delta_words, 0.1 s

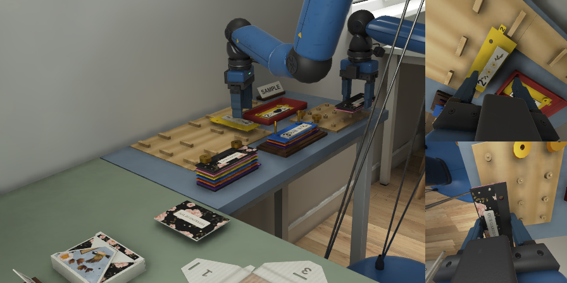R 396 452 1353, 0 100 0, -72 0 69, 57. L 61 453 1344, 1 100 0, 39 0 92, 74. Base. Camera 504, -2 38 93, 100 6 0

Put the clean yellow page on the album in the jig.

R right 0 close 4 L left 14 near 11 cw 9 B500500500
